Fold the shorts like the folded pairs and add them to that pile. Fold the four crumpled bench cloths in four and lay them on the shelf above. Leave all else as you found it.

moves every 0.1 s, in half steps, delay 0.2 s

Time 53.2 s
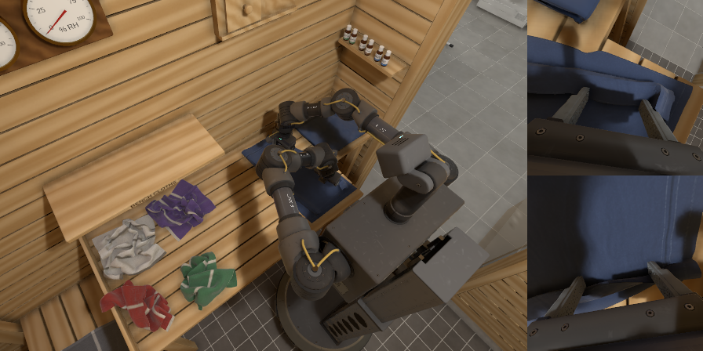C558 R529793473500600500429500571100e579694453 L580792434525592531577500437080e511701391

R531498531497498504500 L531498531508502494500
R532500529495498503500 L531500531508502494500
R532500529496498504500 L531500531508502494500
R530500528496498504500 L530500529508502494500e515524499
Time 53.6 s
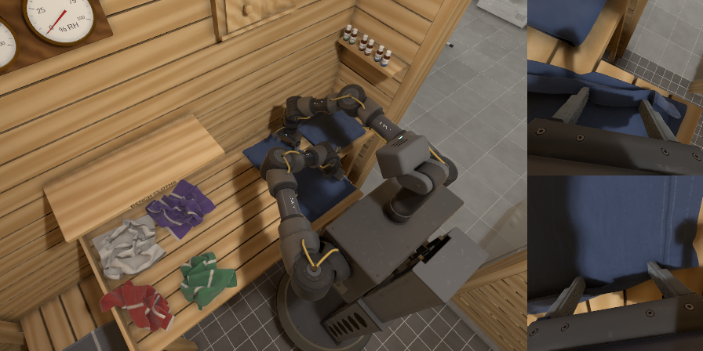C558 R535793479497600498428500569100e586693457 L586792440529589535577500436080e514704391

R533498530496498504500 L529500530508502494500e512534496
R530498528 L530500528508502494500e512530496
R520500517 L519500520
R508500507498500501500
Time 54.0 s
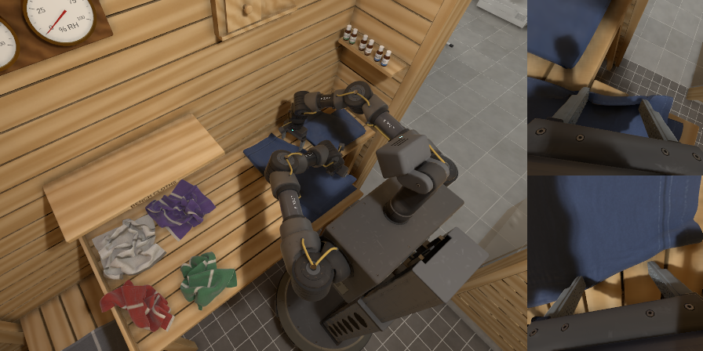C558 R541793485495600494427500568100e592693461 L592792446533586539576500435080e518709391

hold
L499498498
hold
hold
